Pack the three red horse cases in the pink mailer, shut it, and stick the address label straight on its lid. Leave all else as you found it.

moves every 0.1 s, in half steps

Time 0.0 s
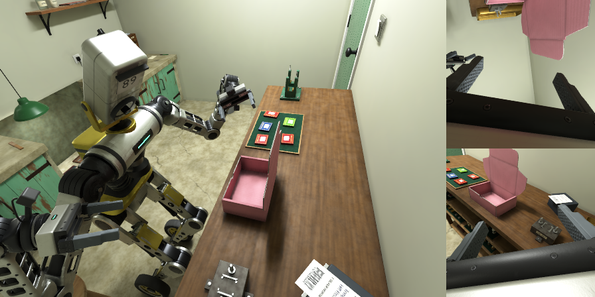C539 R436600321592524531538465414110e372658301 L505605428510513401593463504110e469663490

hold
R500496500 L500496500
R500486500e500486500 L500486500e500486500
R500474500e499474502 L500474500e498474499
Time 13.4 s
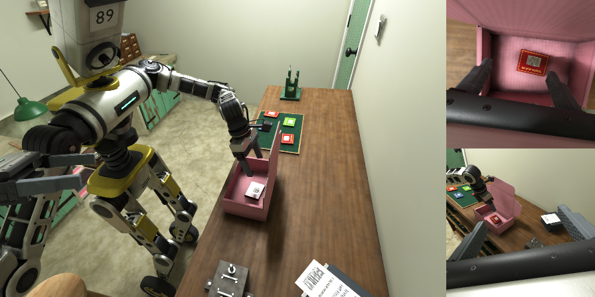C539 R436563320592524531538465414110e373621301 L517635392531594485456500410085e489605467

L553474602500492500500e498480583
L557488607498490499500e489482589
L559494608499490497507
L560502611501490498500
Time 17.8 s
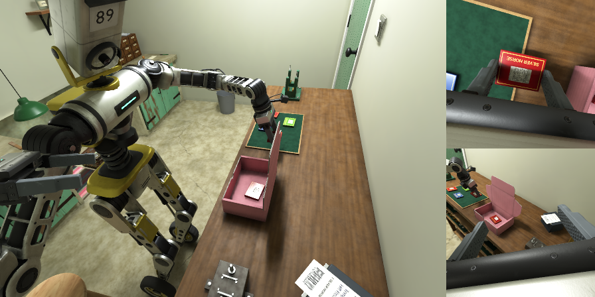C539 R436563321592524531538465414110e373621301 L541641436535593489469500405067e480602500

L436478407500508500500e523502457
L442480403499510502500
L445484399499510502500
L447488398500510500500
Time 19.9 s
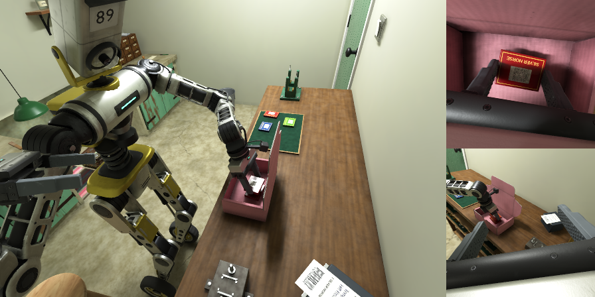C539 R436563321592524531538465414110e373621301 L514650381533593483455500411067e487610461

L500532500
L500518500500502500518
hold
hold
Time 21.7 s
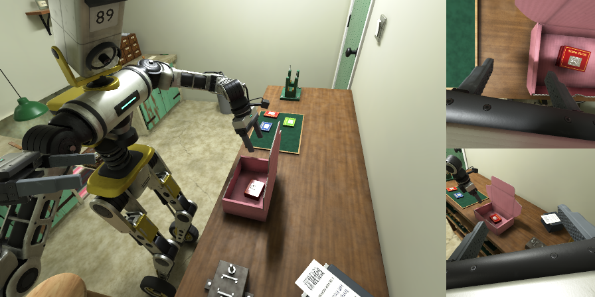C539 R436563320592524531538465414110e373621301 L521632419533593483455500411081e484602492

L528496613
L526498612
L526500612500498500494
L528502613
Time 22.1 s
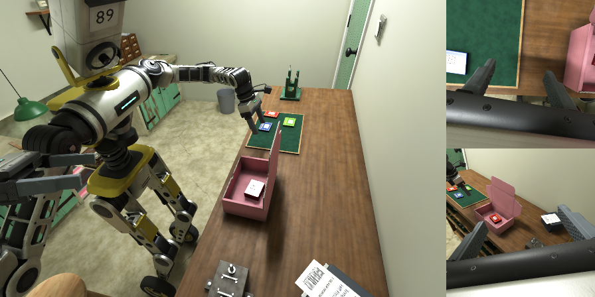C539 R436563321592524531538465414110e373621301 L527632444533593484455500411075e474597512

L527504614499498502494e447460565
L526504612e447456558
L526506612
L528508613
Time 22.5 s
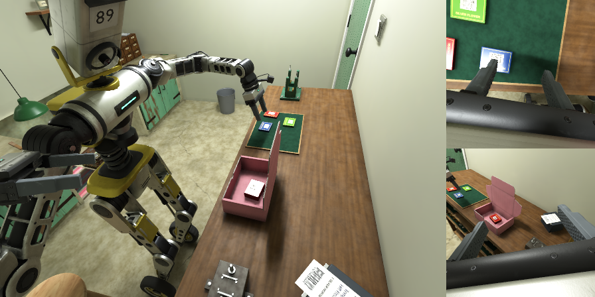C539 R436563321592524531538465414110e373621301 L533633469532593483456499410069e462589525

L530510611
L529514611
L529516609
L532522601
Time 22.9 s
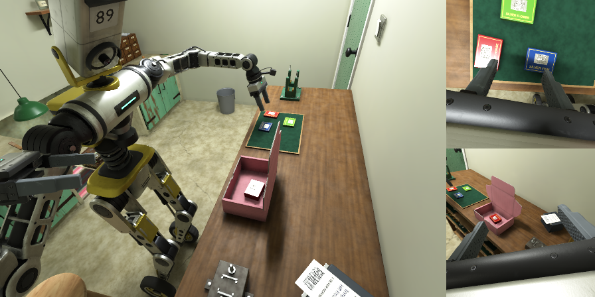C539 R436563321592524531538465414110e373621301 L539637494532593483456499410069e455584529

L530530588503498499500
L523528563
L515520537
L507510517
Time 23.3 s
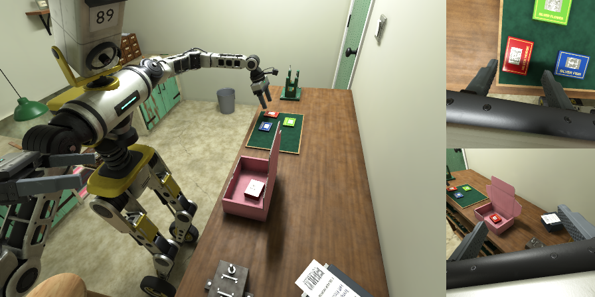C539 R436563321592524531538465414110e373621301 L544642506533593484456500410069e455585529

L503504505500500500500
hold
hold
L503508497
L508518496
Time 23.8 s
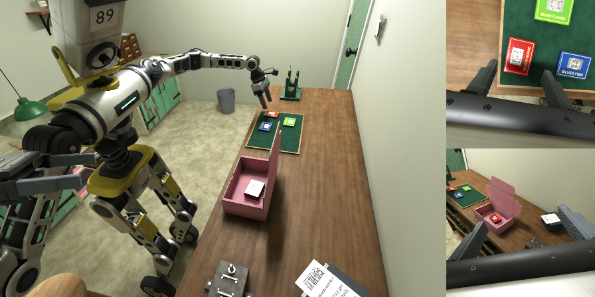C539 R436563321592524531538465414110e373621301 L544643506533593484456500410069e456586529

L511534493
L515544492
L515544492
L513540492
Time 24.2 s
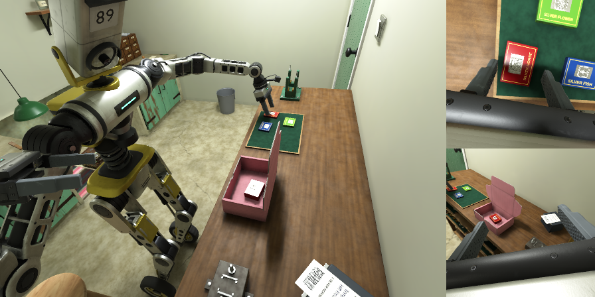C539 R436563321592524531538465414110e373621301 L547651505532593484456500410069e459591526

L510530495
L507518498
L503508499
hold
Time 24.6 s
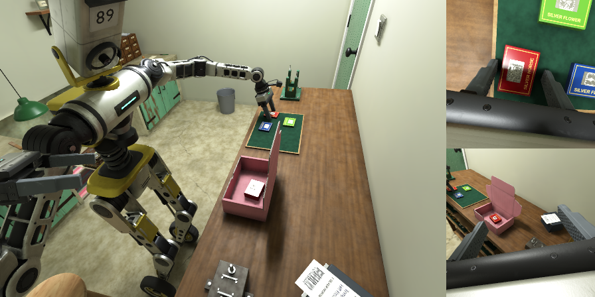C539 R436563321592524531538465414110e373621301 L549656504532593484456500410069e461593524

L500500500
L500500500500500500460
L500500500500500500460
L500500500500500500460
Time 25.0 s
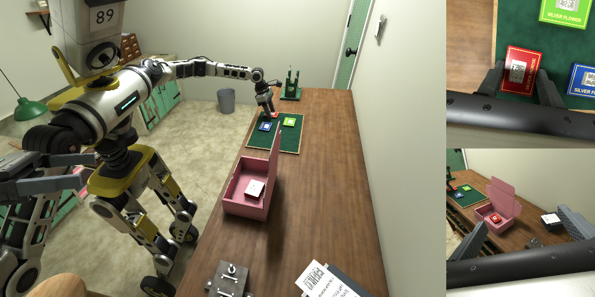C539 R436563321592524531538465414110e373621301 L549656504532593484456500410050e461593524

L500500500500500500490
L500500500500500500490
L500500500500500500490
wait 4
L501488498
L498472493
L493452477
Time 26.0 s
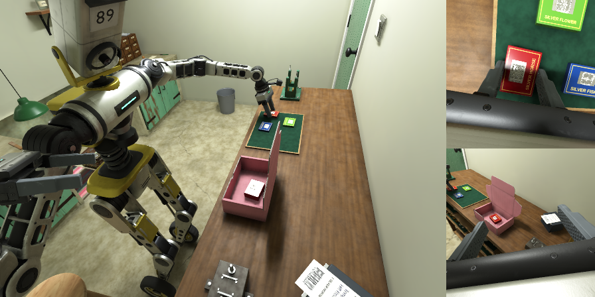C539 R436563321592524531538465414110e373621301 L549653503533593484456500410049e461592524

L487438456
L482438429
L475444410
L471456396e516498491
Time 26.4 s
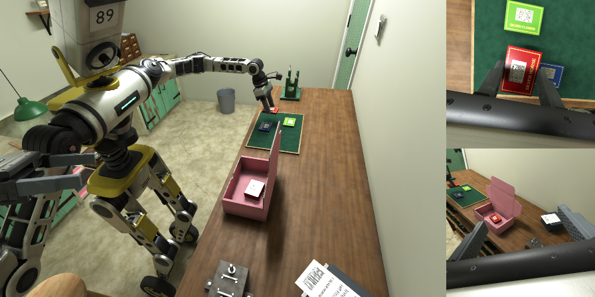C539 R436563321592524531538465414110e373621301 L545640488533593485456500410049e460589525

L470466389e525502483
L469474384
L467480384500502500500
L467484384
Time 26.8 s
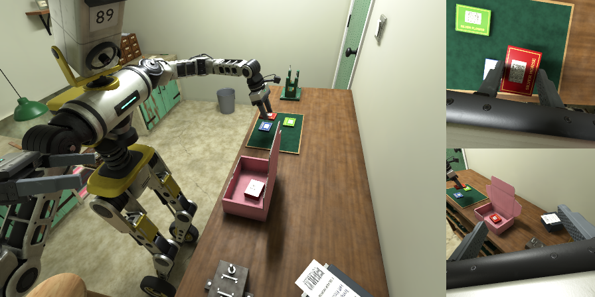C539 R436563321592524531538465414110e373621301 L538634463533593485456501410049e467592520

L469486384
L468490382
L468490382499502502500
L467494384
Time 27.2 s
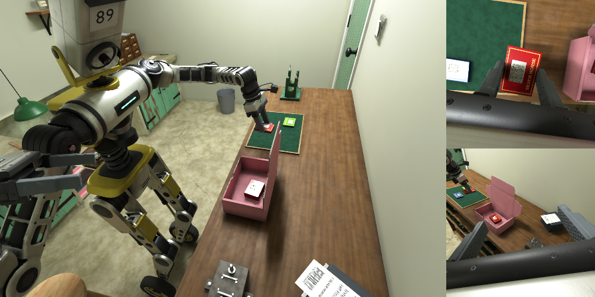C539 R436563321592524531538465414110e373621301 L530631437532593484455500410049e478598506

L468496382e546514418
L468498382498502499500
L469500384
L467506384
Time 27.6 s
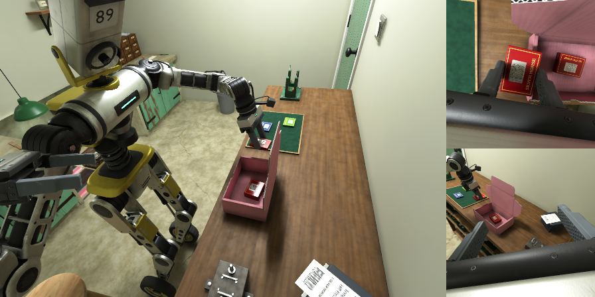C539 R436563321592524531538465414110e373621301 L523630411532593484455500411049e487601486

L469510384
L471518391
L473524405
L479524430
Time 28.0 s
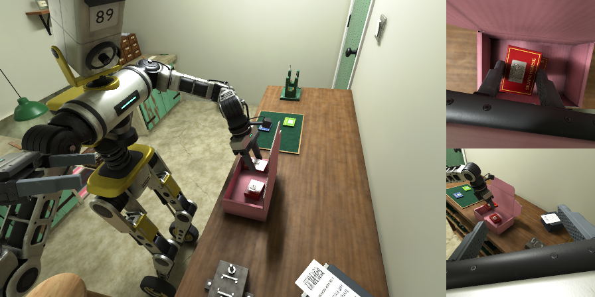C539 R436563320592524531538465414110e373621301 L516634387532593484455500411049e490604464

L487520458
L496512482
L499504496
Le504492501
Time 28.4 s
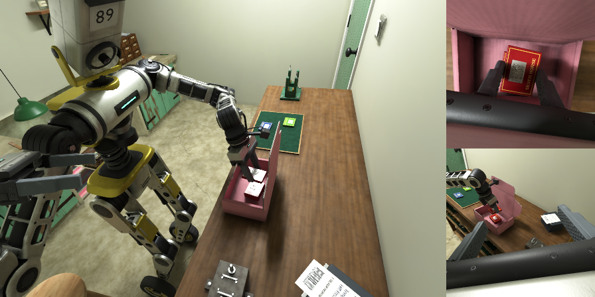C539 R436563321592524531538465414110e373621301 L514637381532593483455500411049e489605459

hold
hold
L500510500
L500524500
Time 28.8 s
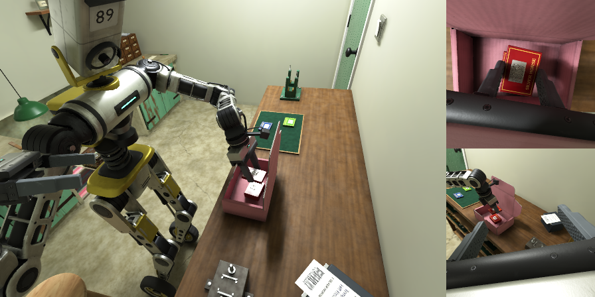C539 R436563321592524531538465414110e373621301 L514638381532593483454500411049e489604460

L501540503
L501548503
L500548500
L500538500
